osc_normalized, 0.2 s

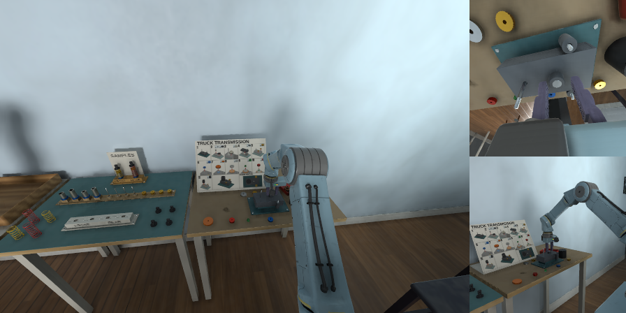R 660 -73 886, 0 0 -100, 0 -100 0, 34. Camera 30 174 1487, 86 -10 -51, -11 -99 0

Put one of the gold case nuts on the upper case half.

[-0.026, -0.019, 0.121, 0.000, -0.001, 0.080, 0.07]
